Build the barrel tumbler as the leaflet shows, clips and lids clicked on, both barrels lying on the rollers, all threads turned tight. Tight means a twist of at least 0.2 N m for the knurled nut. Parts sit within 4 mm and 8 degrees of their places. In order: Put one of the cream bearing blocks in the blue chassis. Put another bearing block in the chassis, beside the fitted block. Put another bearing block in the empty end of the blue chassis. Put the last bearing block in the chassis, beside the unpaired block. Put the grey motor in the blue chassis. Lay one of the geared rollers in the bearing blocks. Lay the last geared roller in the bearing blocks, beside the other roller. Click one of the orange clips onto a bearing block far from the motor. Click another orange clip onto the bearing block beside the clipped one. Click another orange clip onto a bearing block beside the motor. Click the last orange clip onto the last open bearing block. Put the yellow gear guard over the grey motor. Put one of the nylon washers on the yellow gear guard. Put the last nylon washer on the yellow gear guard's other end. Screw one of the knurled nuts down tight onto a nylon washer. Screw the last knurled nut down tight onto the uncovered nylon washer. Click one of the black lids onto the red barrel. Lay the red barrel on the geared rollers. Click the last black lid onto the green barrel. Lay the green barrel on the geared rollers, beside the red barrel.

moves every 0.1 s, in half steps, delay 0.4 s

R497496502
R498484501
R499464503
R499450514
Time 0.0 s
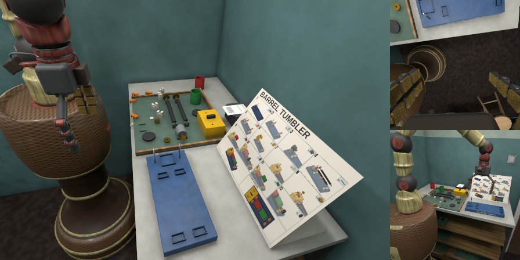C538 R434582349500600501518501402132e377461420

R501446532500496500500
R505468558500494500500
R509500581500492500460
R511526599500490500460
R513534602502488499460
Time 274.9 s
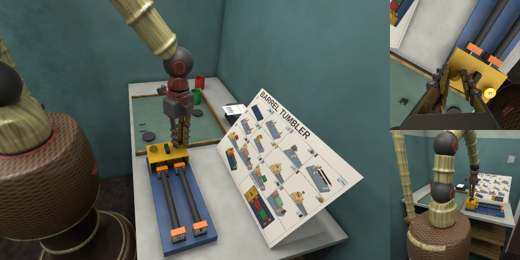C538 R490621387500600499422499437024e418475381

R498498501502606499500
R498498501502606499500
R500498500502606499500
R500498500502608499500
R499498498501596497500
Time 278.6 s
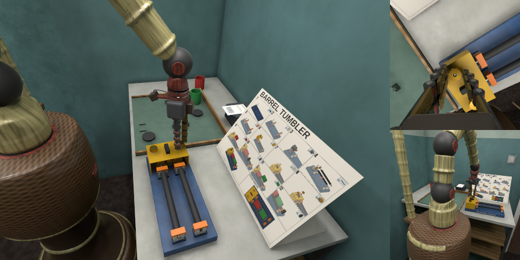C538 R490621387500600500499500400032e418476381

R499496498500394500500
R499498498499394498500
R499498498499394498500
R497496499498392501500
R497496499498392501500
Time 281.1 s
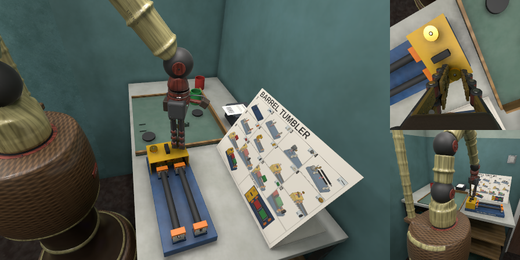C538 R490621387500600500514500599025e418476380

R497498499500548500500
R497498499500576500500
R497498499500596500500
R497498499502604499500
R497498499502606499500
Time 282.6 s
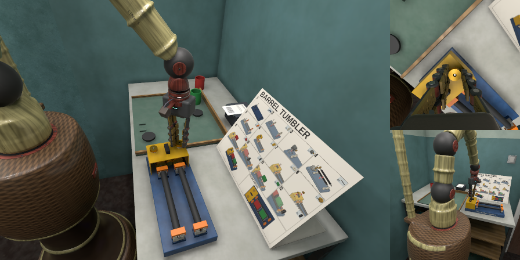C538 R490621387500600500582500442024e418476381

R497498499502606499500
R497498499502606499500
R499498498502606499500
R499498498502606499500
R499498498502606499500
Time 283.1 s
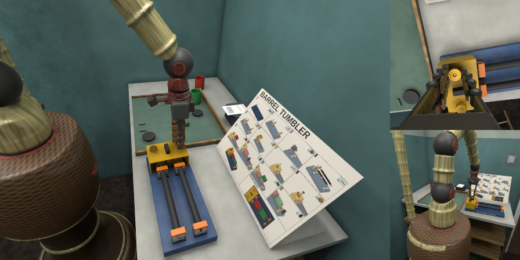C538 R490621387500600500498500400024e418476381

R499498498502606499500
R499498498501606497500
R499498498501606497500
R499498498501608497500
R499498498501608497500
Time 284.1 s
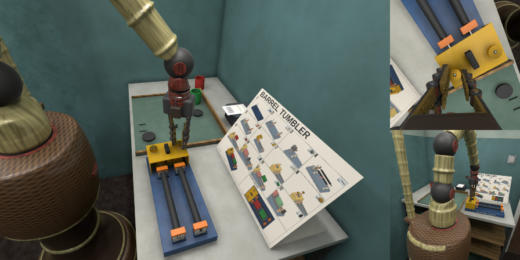C538 R490621387499600500407499537024e418476381

R499498498502566499500
R499498498500538500500
hold
hold
hold
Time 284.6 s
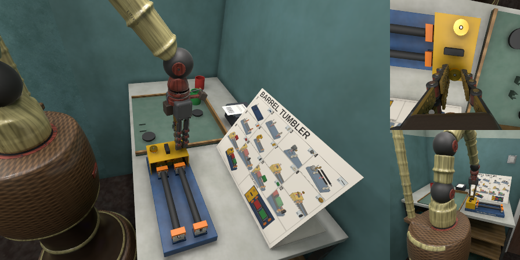C538 R490621387500600500464500593024e418476380

R497498499500500500510
R497498499500500500507
hold
hold
hold
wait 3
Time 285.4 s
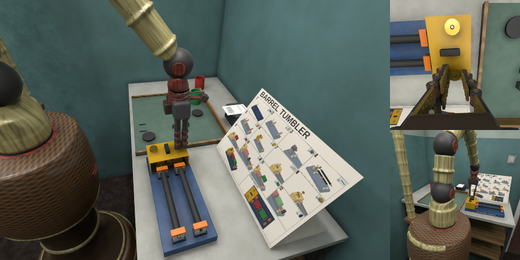C538 R490621387500600500470500595025e418476381

R499496498500486500500
R499496498500464500500
R499498498500438500500
R498498497500414500500
R498496497500400500500
R497496499500394500500
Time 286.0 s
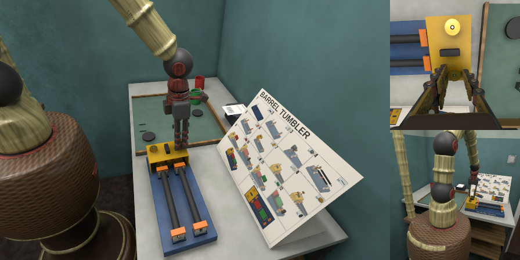C538 R490621387500600500463500593032e418476381

R497496499499394498500
R497498499499394498500
R498498497500394500500
R498498497498394501500
R499496498498394501500
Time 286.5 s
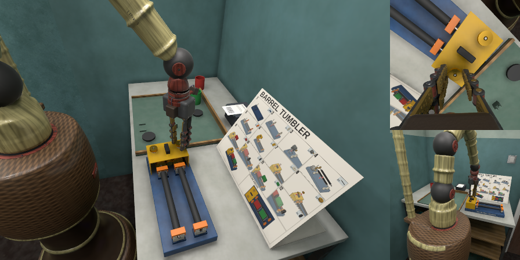C538 R490621387500600500410500545032e418476381

R499496498500394500500
R499498498500394500500
R499498498500394500500
R499496498498394501500
R499496498498394501500
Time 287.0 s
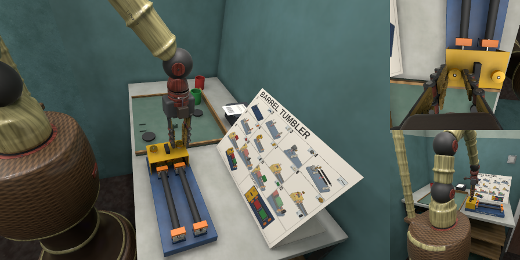C538 R490621387500600500418500443032e418476380

R497498499500394500500
R497498499500394500500
R499496498499394498500
R499496498499394498500
R499496498500394500500
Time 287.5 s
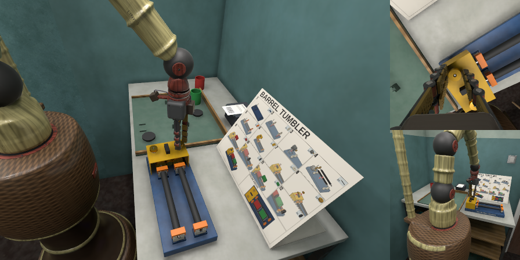C538 R490621387500600500500500400032e418476380

R499498498498394501500
R499498498498394501500
R497498499500392500500
R497496499500394500500
R497496499499394498500
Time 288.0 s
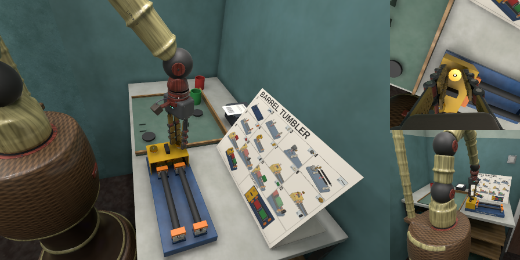C538 R490621387500600500582500443032e418476380

R497496499499394498500
R499496498500394500500
R499498498500394500500
R499498498500394500500
R497498499498404501500
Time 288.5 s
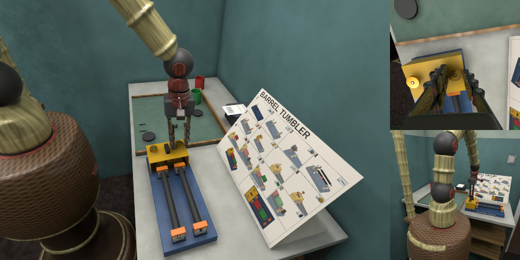C538 R490621387500600500594500535032e418476381

R497496499499422498500
R497496499500448500500
hold
R499498498500496500500
hold
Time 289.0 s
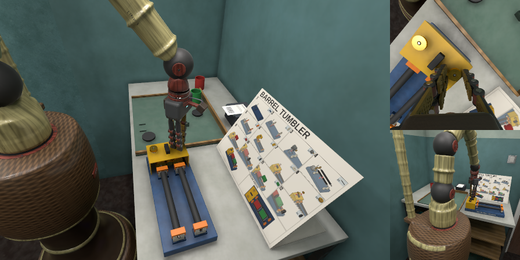C538 R490621387500600500536500593032e418476381

R497498499500500500483
hold
R498496497
hold
R499496498
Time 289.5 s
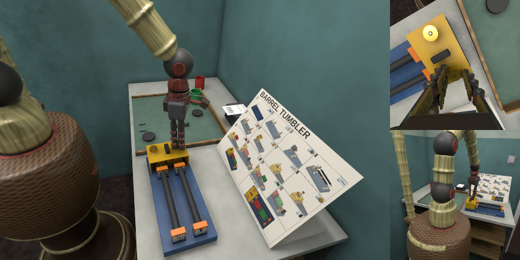C538 R490621387500600500513500599032e418476381

hold
hold
hold
R499496498500512500500
R499496498500536500500
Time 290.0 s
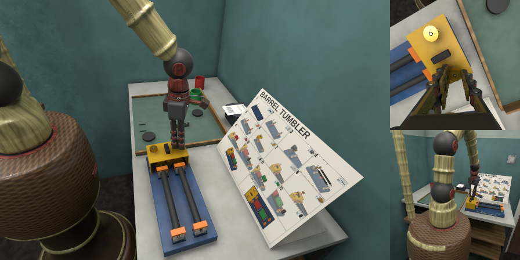C538 R490621387500600500513500599025e418476381

R499496498502562499500
R499496498502586499500
R499496498502600499500
R499496498502606499500
R499496498502606499500
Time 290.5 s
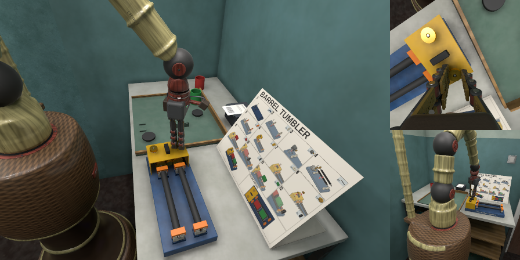C538 R490621387500600500530500595024e418476381

R499496498502606499500
R499496498502606499500
R499496498501608497500
R499496498501608497500
R499496498501606497500
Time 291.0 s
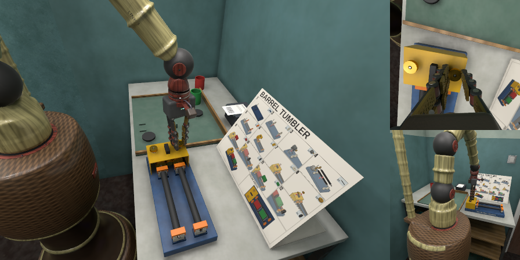C538 R490621387499600500594501534024e418476381

R499496498501606497500
R499496498502606499500
R497496499502606499500
R497496499501606497500
R497496499502606499500
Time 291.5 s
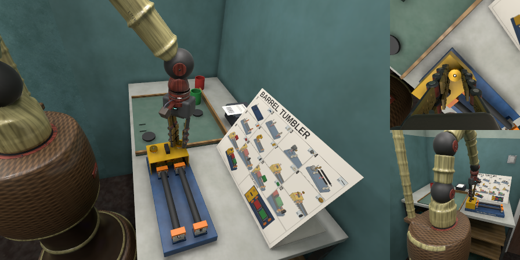C538 R490621387500600500581500442024e418476381

R497496499502606499500
R497496499502606499500
R497496499502606499500
R497496499502606499500
R497496499502608499500
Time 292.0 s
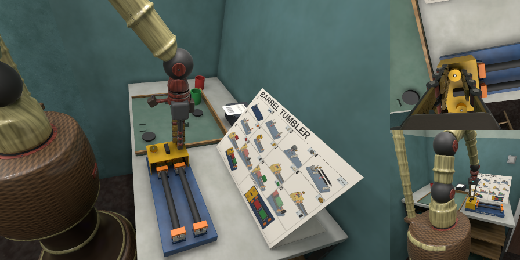C538 R490621387500600500499500400024e418476381

R497496499502608499500
R497496499503606498500
R497496499503606498500
R497496499501606497500
R497496499501606497500
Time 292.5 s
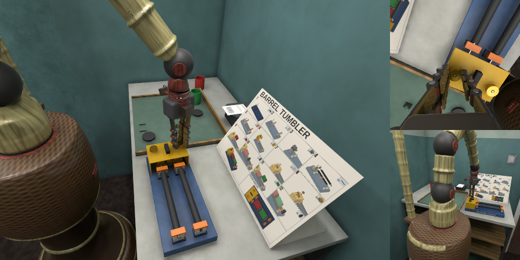C538 R490621387499600499417499445024e418476381

R498496501502606499500
R498496501502606499500
R498496501502606499500
R500496500502596499500
R499496498502578499500
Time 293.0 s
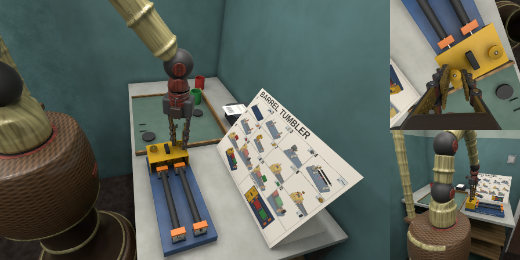C538 R490622387500600500407500537024e418476380

R499496498500552500500
R499496498500524500500
hold
hold
R499496498500500500510
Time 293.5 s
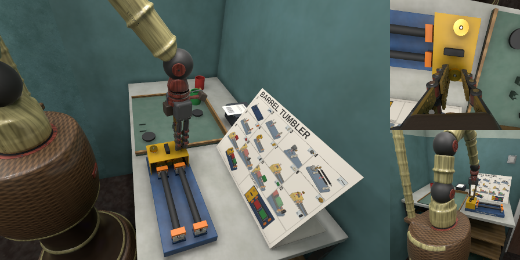C538 R490622387500600500464500593024e418476381

R499496498502500499507
hold
hold
hold
R497496499500500500500
R497498499500496500500
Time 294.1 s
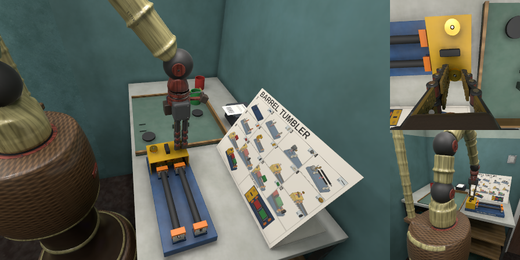C538 R490622387500600500470500595025e418476380

R497498499500474500500
R497498499500450500500
R497496499500422500500
R496496498500400500500
R498496497497390499500
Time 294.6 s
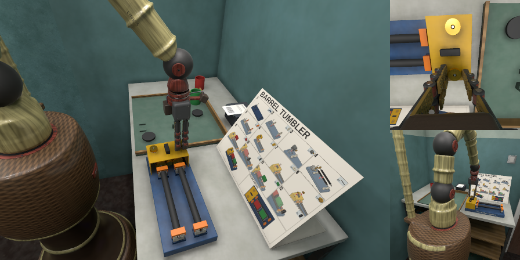C538 R490622387500600500467500594031e418476381

R498498497497388499500
R499498498500388500500
R499496498500388500500
R499496498500390500500
R497496499498390501500
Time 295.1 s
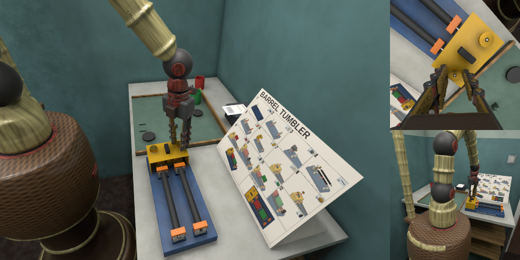C538 R490621387500600500405501532031e418476381

R496498498498388501500
R499496498500388500500
R499496498500388500500
R499496498500388500500
R499498498498388501500
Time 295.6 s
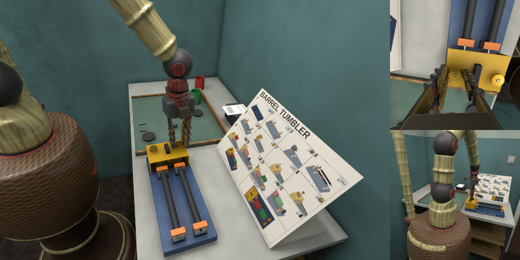C538 R490621387500600500417500444031e418476380

R499498498497390499500
R499496498499390498500
R497496499500388500500
R499496498500388500500
R499498498500388500500
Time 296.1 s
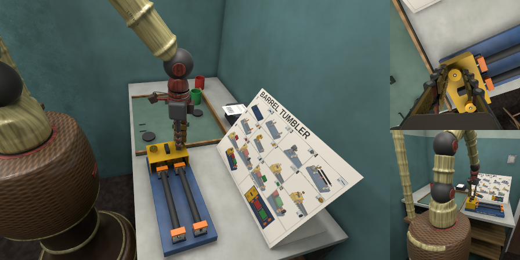C538 R490621387500600500514500401031e418476381

R499498498498390501500
R497496499497390499500
R497496499499388498500
R497496499500388500500
R499498498500388500500
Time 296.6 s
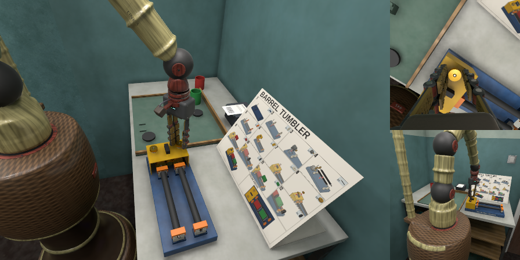C538 R490621387500600500591500459031e418476380

R499496498500392500500
R499496498500410500500
R497496499500432500500
R497498499499462498500
R497498499499486498500
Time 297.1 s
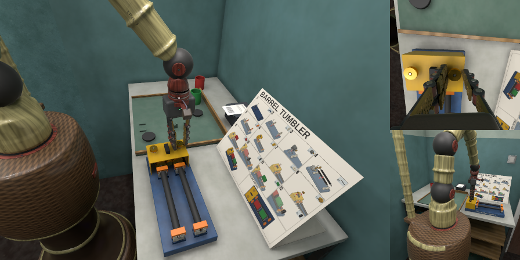C538 R490621387500600500583500555031e418476380

R499496498500498500500
R499496498500500500483
hold
hold
hold
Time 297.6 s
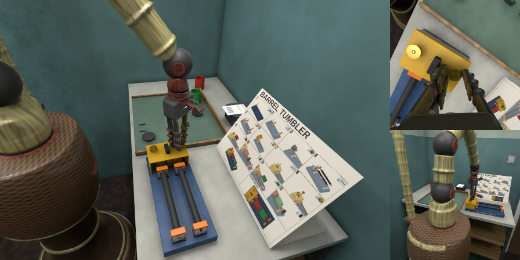C538 R490621387500600500561500579031e418476381

hold
hold
hold
hold
hold
hold
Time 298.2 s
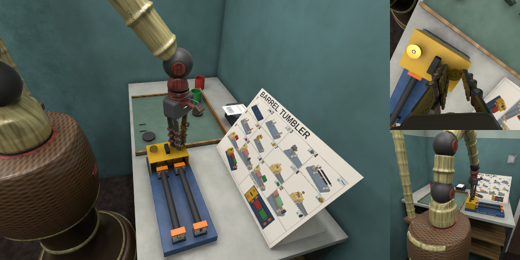C538 R490621387500600500561500579025e418476381

R497498499500504500500
R497498499500526500500
R499498498500550500500
R499498498502578499500
R499498498502598499500
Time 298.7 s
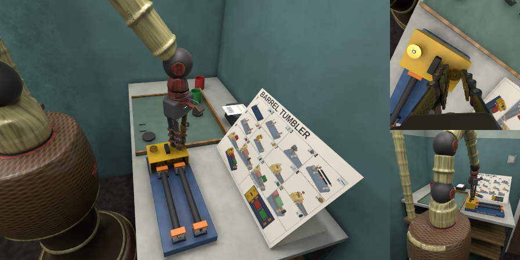C538 R490621387500600500561500579024e418476381

R499498498502606499500
R499498498502608499500
R499498498502610499500
R499498498502610499500
R499498498502608499500
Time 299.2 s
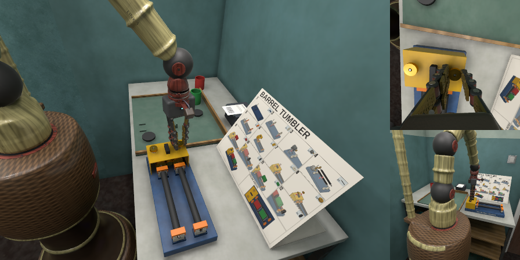C538 R490621387500600499596500528024e418476381

R499498498502608499500
R499498498502610499500
R499498498502610499500
R499498498501610497500
R499498498501608497500
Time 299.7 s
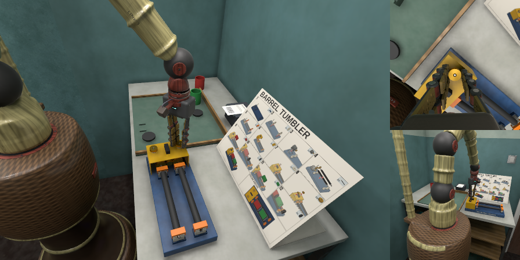C538 R490621387499600499576500435024e418476381

R499498498501608497500
R499498498502610499500
R499498498502610499500
R499498498502610496500
R497498499502608496500
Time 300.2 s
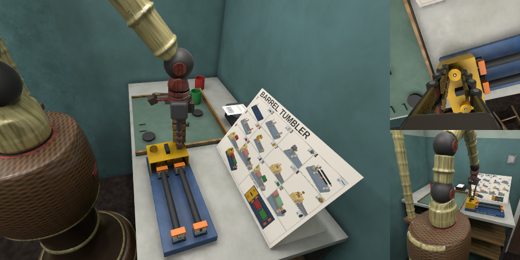C538 R490621387500600499497499400024e418476381

R497498499502606499500
R499498498502590499500
R499498498502568499500
R499498498502538499500
hold
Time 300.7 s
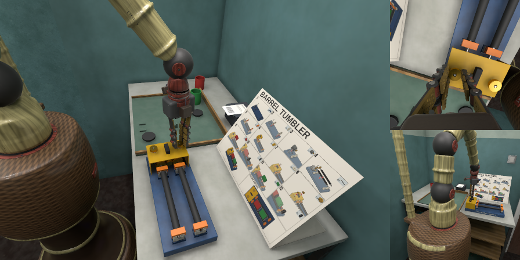C538 R490621387500600500410500456024e418476381

Re510494501
hold
hold
R497498499499500498510
R497498499499500498507
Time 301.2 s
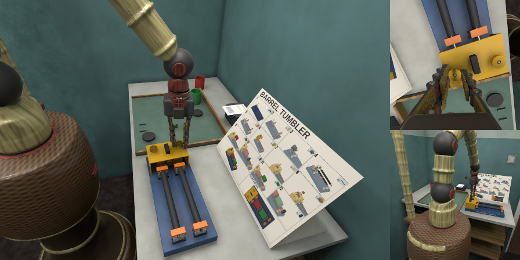C538 R490621387500600500400500496024e418476380

hold
hold
hold
hold
R498496497
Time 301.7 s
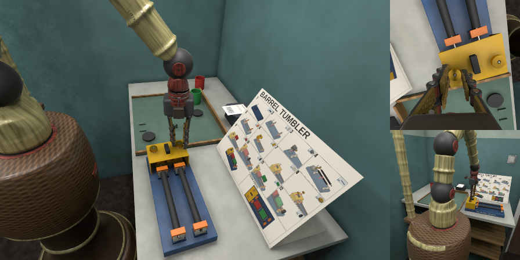C538 R490621387500600500400500496025e418476381

R499496491
R502498487500500500468
R501498490
hold
hold
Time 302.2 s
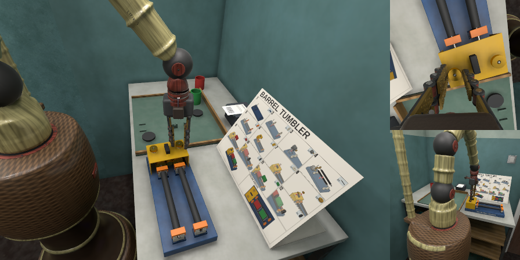C538 R490621386500600500400500496032e418476380

hold
hold
hold
hold
R498496497502516499500
